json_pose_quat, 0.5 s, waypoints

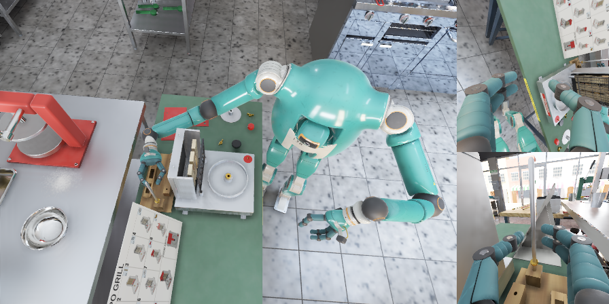R 519 -548 177, 84 54 2, 54 -84 2, 27, tips 0 -23 146, 12 21 146, -12 22 146. L 484 84 258, 33 -55 -77, -8 -83 55, 51, tips 0 34 146, 12 -33 147, -12 -33 147. Base. Camera 788 -159 1174, -46 -13 -88, -37 93 5
{"right": {"position": [0.519, -0.548, 0.177], "rotation": [0.195, -0.670, -0.204, -0.687], "gripper": 0.027, "thumb": [0.000, -0.023, 0.146], "index": [0.012, 0.021, 0.146], "middle": [-0.012, 0.022, 0.146]}, "left": {"position": [0.484, 0.084, 0.258], "rotation": [0.292, 0.940, 0.009, 0.174], "gripper": 0.051, "thumb": [0.000, 0.034, 0.146], "index": [0.012, -0.033, 0.147], "middle": [-0.012, -0.033, 0.147]}, "base": [0.000, 0.000, 0.000]}

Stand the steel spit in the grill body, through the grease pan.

{"right": {"position": [0.541, -0.536, 0.177], "gripper": 0.019, "thumb": [0.000, -0.018, 0.145], "index": [0.012, 0.018, 0.146], "middle": [-0.012, 0.019, 0.146]}, "left": {"gripper": 0.050, "thumb": [0.000, 0.034, 0.145], "index": [0.012, -0.034, 0.147]}}
